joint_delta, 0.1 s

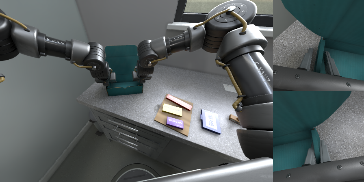R joints 117 11 -119 102 -61 -14 0, 633 -107 34, 58 -1 -81, -1 -100 0, 9. L joints 120 8 -124 101 -58 -12 -1, 636 105 36, 58 2 -81, -1 -100 -4, 30. Torso joints 634. Base. Head -8 44. Camera 130 -11 424, 71 -10 -70, -14 -99 0

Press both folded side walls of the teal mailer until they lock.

R497500498501503490503499 L499504500504505489500500 B500500500
